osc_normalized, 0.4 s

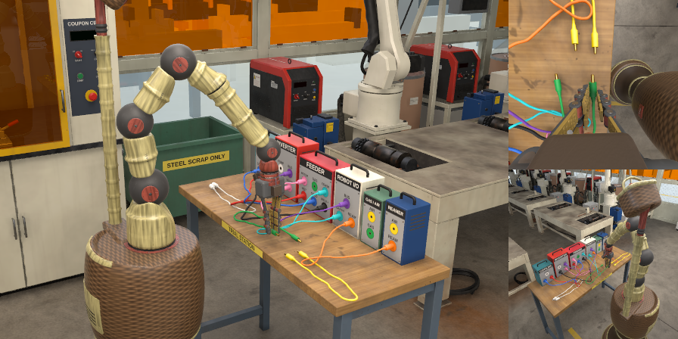R 416 -140 68, 2 -7 -100, -100 -6 -2, 14. Base. Camera -619 -1742 958, 49 81 -34, 86 -51 1

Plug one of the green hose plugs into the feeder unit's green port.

[0.092, 0.083, 0.172, -0.003, 0.002, 0.264, 0.99, 0.000, 0.000, 0.000]
